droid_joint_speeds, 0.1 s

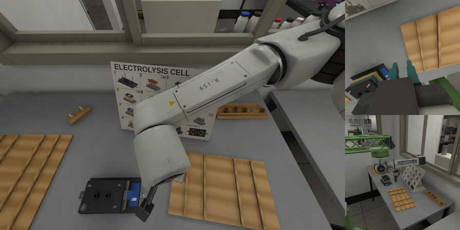R joints 15 94 -109 127 -98 72 -56, 553 217 112, 0 1 -100, -20 -98 -1, 25. Torso joints 472. Base. Camera 511 197 528, 52 2 -85, 3 -100 0

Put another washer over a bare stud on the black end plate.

[0.72, 0.12, -0.20, 0.15, -0.08, -0.18, -0.50, 0.73, 0.000, 0.000, 0.000, 0.00]
